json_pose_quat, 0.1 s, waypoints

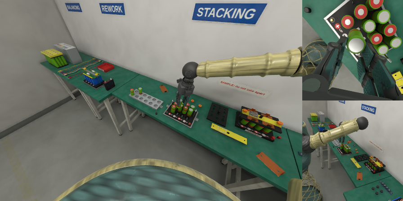R 635 -109 162, 0 1 -100, 24 -97 0, 31. Camera 130 12 644, 71 12 -70, 17 -99 0
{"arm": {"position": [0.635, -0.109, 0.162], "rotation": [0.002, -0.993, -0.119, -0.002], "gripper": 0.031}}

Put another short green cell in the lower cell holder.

{"arm": {"position": [0.634, -0.114, 0.114], "rotation": [-0.001, -0.993, -0.121, -0.002], "gripper": 0.022}}
